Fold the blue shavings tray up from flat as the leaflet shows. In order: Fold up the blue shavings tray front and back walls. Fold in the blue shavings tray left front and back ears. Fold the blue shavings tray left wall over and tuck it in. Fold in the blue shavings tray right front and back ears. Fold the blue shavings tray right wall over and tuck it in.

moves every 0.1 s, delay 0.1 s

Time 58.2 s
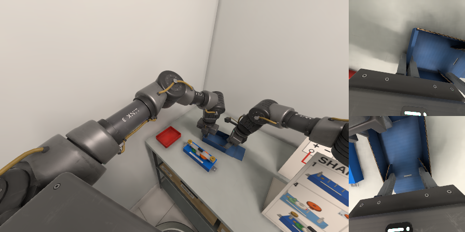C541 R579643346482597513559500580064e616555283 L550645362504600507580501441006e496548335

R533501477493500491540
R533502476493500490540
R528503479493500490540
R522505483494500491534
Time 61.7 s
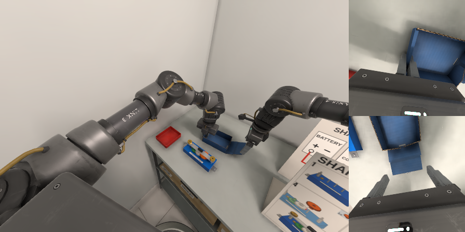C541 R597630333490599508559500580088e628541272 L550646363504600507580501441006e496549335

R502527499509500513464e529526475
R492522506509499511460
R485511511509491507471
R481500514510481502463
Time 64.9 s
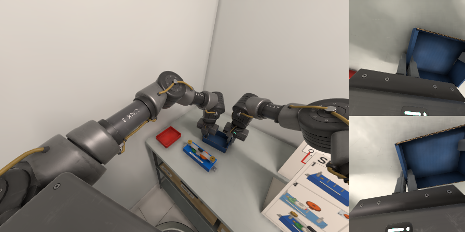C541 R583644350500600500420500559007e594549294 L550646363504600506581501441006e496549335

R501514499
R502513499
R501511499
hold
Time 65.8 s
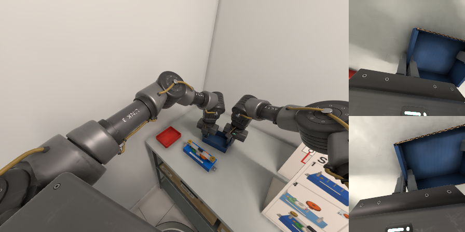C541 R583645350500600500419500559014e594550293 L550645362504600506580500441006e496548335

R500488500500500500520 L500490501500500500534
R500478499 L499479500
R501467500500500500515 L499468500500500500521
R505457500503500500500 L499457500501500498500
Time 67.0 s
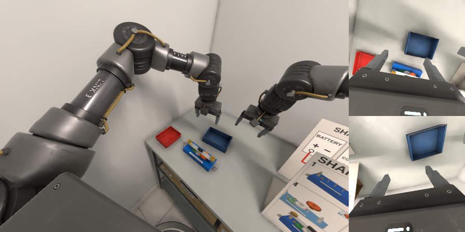C541 R591602341501596526421485559095e621518270 L544602360521596520580495441095e471516338

R502496497502500500500 L499496500501500499500
hold
hold
hold
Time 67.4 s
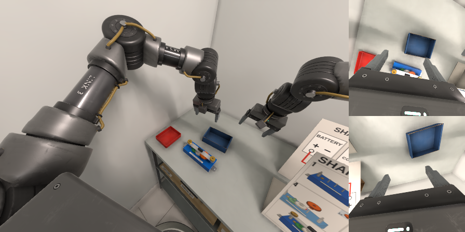C541 R591600339501595530421483558095e622517268 L544600359523595522580495441095e469515337

hold
hold
hold
hold
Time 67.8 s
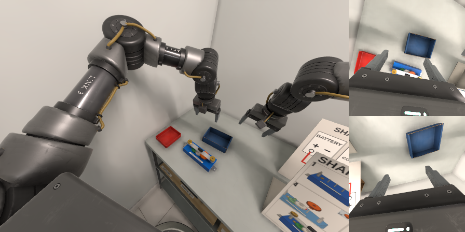C541 R591600339501596530421483558095e622517268 L544600359522595522580495441095e470515338

hold
hold
hold
hold
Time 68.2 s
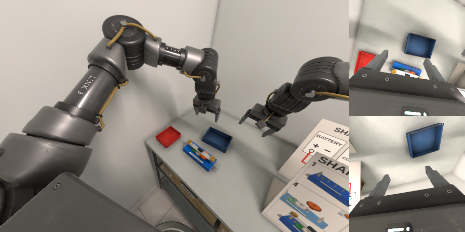C541 R591600339501596530421483558095e622517268 L544600359522595522580495440095e470515338

hold
hold
hold
hold
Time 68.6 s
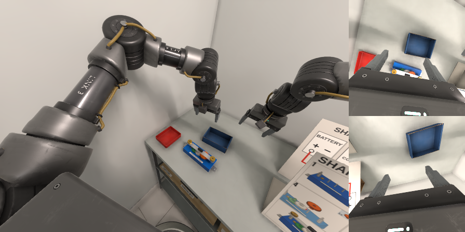C541 R591600339501596530421483558095e622517268 L544600359522595522580495440095e470515338

done
